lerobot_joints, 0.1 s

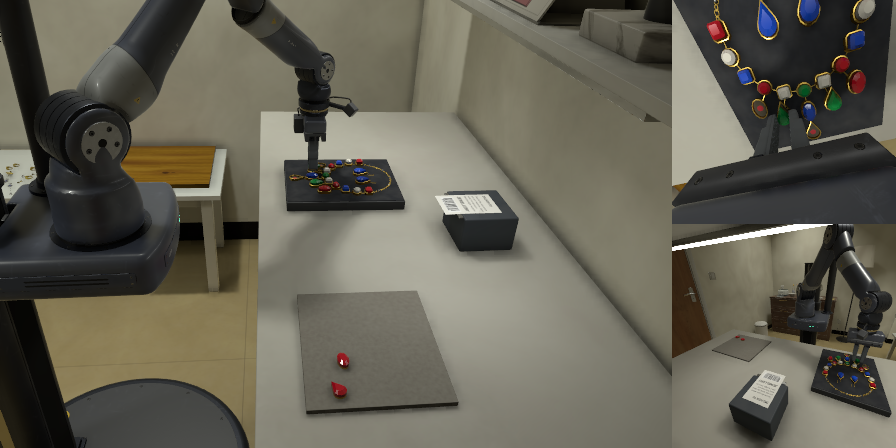R joints -40 53 76 0 52 41, 456 335 871, 0 0 -100, -1 -100 0, 17. Torso joints 526. Base. Camera 335 -870 1428, 13 85 -51, 99 -12 4
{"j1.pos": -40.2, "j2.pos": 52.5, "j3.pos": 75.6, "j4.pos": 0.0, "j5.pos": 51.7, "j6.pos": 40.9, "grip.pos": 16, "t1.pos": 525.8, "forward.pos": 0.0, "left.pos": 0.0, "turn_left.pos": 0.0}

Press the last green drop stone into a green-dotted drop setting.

{"j1.pos": -40.1, "j2.pos": 52.9, "j3.pos": 75.7, "j4.pos": 0.0, "j5.pos": 51.2, "j6.pos": 40.9, "grip.pos": 0, "t1.pos": 525.8, "forward.pos": 0.0, "left.pos": -0.1, "turn_left.pos": 0.0}
